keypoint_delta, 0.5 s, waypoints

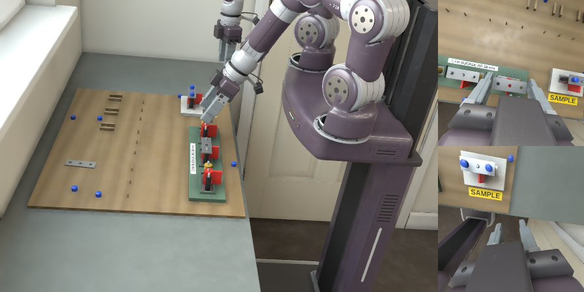R 87 615 1557, 0 100 -1, -38 1 92, 36. L 33 653 1262, -49 87 -3, -6 0 100, 75. Base. Camera 759, 5 52 85, 99 -11 0

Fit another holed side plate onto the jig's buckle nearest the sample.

R500500500500500499498500498 L497517499501499492499500512 B500500500
